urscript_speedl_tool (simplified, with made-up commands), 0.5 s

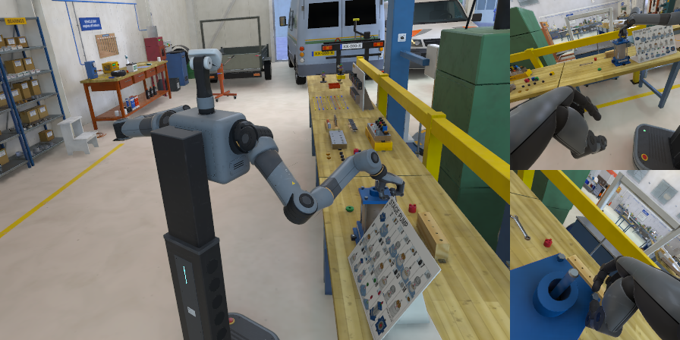R 492 711 1337, 7 100 1, 98 -7 17, 6, tips 17 29 107, 25 59 108, 6 44 72, -13 41 64. L -323 650 1864, 1 90 -43, -100 0 -2, 15, tips 17 -24 124, 25 -69 125, 6 -44 75, -13 -40 67. Base. Camera 933, -3 38 92, 100 7 0

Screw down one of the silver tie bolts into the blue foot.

right: speedl(in_tool([0.008, 0.007, 0.002, 0.00, 0.12, -1.70]), a=5)
right: rq_move(249)
right: set_thumb([0.000, 0.010, 0.000])
right: set_index([-0.001, -0.002, 0.001])
right: set_middle([0.000, 0.000, 0.006])
right: set_ring([0.000, 0.000, 0.006])
left: speedl(in_tool([0.000, 0.000, 0.000, 0.00, 0.00, 0.00]), a=5)
left: rq_move(213)
left: set_thumb([0.000, 0.000, 0.000])
left: set_index([0.000, 0.000, 0.000])
left: set_middle([0.000, 0.000, 0.000])
left: set_ring([0.000, 0.000, 0.000])
set_base([0.000, 0.000, 0.000])
